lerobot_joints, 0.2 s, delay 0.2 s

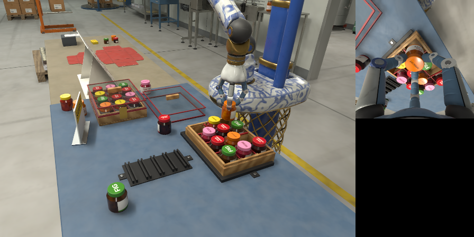R joints 6 37 72 110 -39 64 -27, 336 308 126, 0 -1 -100, -33 94 -1, 37, tips 0 -26 146, 22 13 146, -23 14 146. Torso joints 515. Base. Camera 879 1001 545, -38 -78 -49, -90 43 2
{"j1.pos": 5.6, "j2.pos": 36.5, "j3.pos": 71.6, "j4.pos": 110.1, "j5.pos": -39.5, "j6.pos": 63.6, "j7.pos": -27.2, "grip.pos": 26, "thumb_x.pos": 0.0, "thumb_y.pos": -26.0, "thumb_z.pos": 146.2, "index_x.pos": 22.2, "index_y.pos": 12.8, "index_z.pos": 146.1, "middle_x.pos": -23.4, "middle_y.pos": 13.8, "middle_z.pos": 146.1, "t1.pos": 515.0, "forward.pos": 0.0, "left.pos": 0.0, "turn_left.pos": 0.0}

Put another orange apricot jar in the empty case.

{"j1.pos": 5.1, "j2.pos": 37.0, "j3.pos": 70.7, "j4.pos": 110.9, "j5.pos": -40.2, "j6.pos": 62.2, "j7.pos": -26.6, "grip.pos": 15, "thumb_x.pos": 0.0, "thumb_y.pos": -11.0, "thumb_z.pos": 140.2, "index_x.pos": 4.4, "index_y.pos": 1.9, "index_z.pos": 137.3, "middle_x.pos": -5.3, "middle_y.pos": 2.9, "middle_z.pos": 137.9, "t1.pos": 515.1, "forward.pos": 0.0, "left.pos": -0.1, "turn_left.pos": 0.0}
